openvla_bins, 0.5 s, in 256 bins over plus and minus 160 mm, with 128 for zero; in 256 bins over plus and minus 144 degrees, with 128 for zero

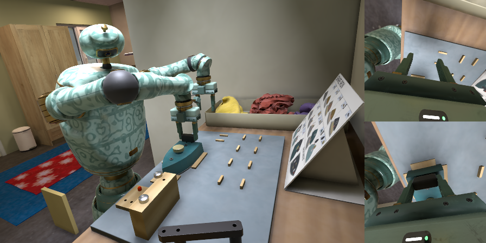R 25 62 862, 13 94 31, 88 3 -47, 56. L 116 -64 1016, 12 94 32, 88 5 -48, 60. Base. Camera 1226, -13 -94 -31

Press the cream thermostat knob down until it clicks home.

128 132 129 128 128 128 164 128 128 128 128 128 128 139 128 128 128
